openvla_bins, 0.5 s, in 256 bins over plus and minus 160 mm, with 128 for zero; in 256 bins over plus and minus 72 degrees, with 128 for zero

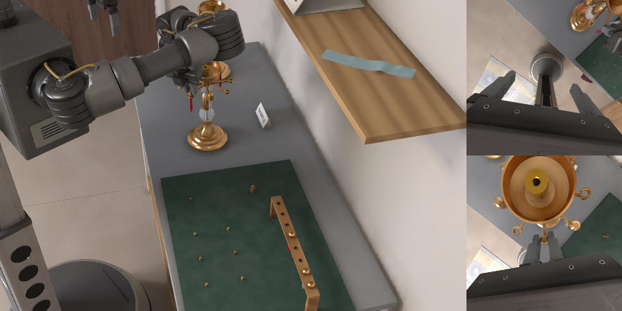R -132 -205 1775, 14 49 86, 90 31 -32, 17. L -379 -389 1671, -1 74 68, 65 52 -55, 110. Base. Camera 1312, 1 -74 -68

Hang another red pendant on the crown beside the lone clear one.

128 128 128 128 128 128 68 128 128 128 128 128 128 255 128 128 128
